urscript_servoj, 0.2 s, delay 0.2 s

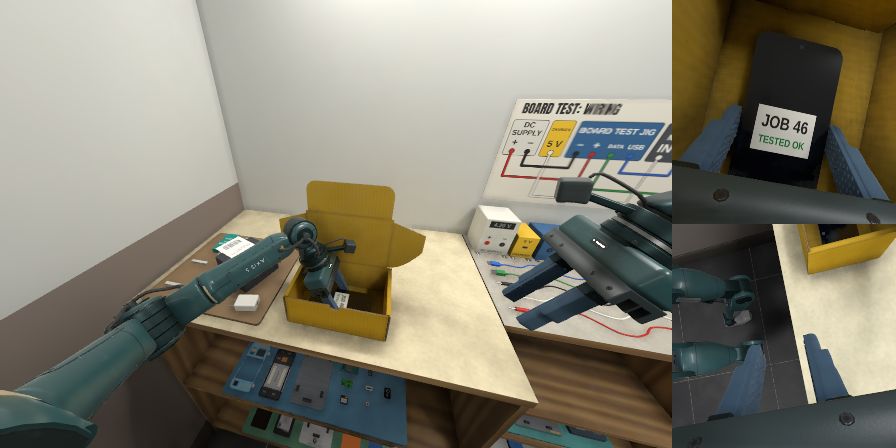R joints 62 54 -31 120 -71 102 -24, 365 -179 226, -1 50 -86, 100 0 -1, 35. L joints 52 30 -49 90 -105 88 -44, 497 92 19, 0 -44 -90, -100 0 0, 72. Torso joints 338. Base. Camera 117 19 470, 84 18 -51, 21 -98 0
servoj([1.0825, 0.9382, -0.5457, 2.0901, -1.2446, 1.7793, -0.4233]) # right
rq_move(174) # right
servoj([0.9040, 0.5230, -0.8620, 1.5776, -1.8378, 1.5362, -0.7716]) # left
rq_move(87) # left
set_torso([0.338])
set_base([0.000, 0.000, 0.0000])

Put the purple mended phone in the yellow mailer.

servoj([0.8937, 0.5236, -0.8652, 1.5733, -1.8438, 1.5218, -0.7803]) # left
rq_move(61) # left
